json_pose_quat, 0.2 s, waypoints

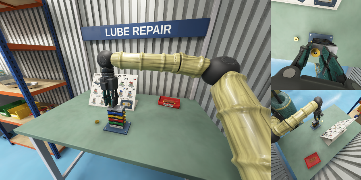R 600 123 175, 0 0 -100, -41 -91 0, 34. Base. Camera 143 -3 435, 93 -2 -38, -3 -100 0
{"arm": {"position": [0.600, 0.123, 0.175], "rotation": [0.000, -0.978, 0.208, 0.001], "gripper": 0.034}, "base": [0.000, 0.000, 0.000]}

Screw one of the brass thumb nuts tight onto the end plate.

{"arm": {"position": [0.600, 0.123, 0.174], "rotation": [0.001, -1.000, -0.021, 0.002]}}
